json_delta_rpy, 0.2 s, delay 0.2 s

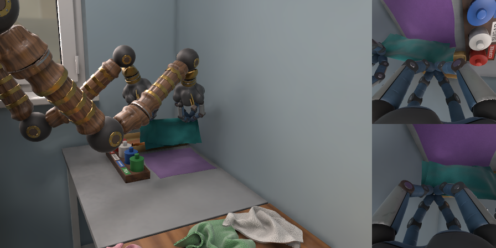R 817 -51 969, 34 30 -89, -28 94 21, 8, tips 0 -15 175, 13 -2 174, -1 12 174, -12 0 173. L 675 46 969, 43 7 -90, -87 -22 -43, 5, tips 0 13 177, 10 1 174, 0 -11 176, -12 0 176. Base. Camera -47 -1023 1341, 63 72 -30, 76 -65 3

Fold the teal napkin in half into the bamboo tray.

{"right": {"position": {"x": 6.7, "y": 21.2, "z": 0.5}, "rotation": {"roll": -0.2, "pitch": -0.2, "yaw": 4.3}, "grip": 0.00}, "left": {"position": {"x": 0.7, "y": 10.0, "z": 0.3}, "rotation": {"roll": -0.5, "pitch": -0.2, "yaw": 4.0}, "grip": 0.00}}
